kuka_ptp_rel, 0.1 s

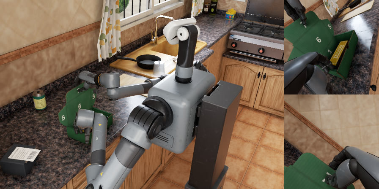R joints 43 35 -56 114 -12 -75 73, 620 -11 1140, 58 4 -81, 81 5 59, 5, tips 17 33 124, 24 55 125, 6 53 125, -14 58 121. L joints 6 43 -32 132 29 -67 19, 473 111 975, 6 -5 -100, -82 57 -7, 61, tips 17 -8 124, 27 -85 125, 6 -85 125, -16 -86 121. Torso joints 747. Base. Camera -345 917 1866, 46 -73 -50, -84 -55 4

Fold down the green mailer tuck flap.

R: GRIP(0.0)
R: SET_thumb({thumb_x 1.5, thumb_y 11.0, thumb_z -5.1})
R: SET_index({index_x -0.5, index_y -5.9, index_z -2.5})
R: SET_middle({middle_x 0.0, middle_y -3.3, middle_z -1.4})
R: SET_ring({ring_x 0.0, ring_y -1.1, ring_z -0.6})
